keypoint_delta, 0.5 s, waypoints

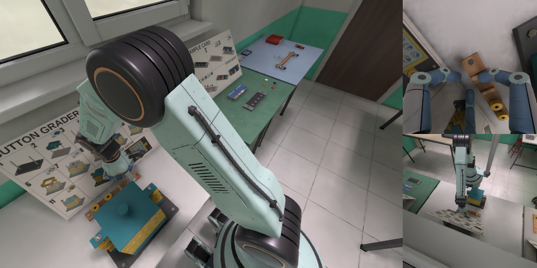R -298 614 295, 0 100 0, -15 0 -99, 34, tips 0 -25 133, 21 12 133, -22 13 133. Base. Camera 631, 0 77 64, 100 0 0

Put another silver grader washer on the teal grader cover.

R489507487501500505500500496t500500500i500500500m500500500 B500500500
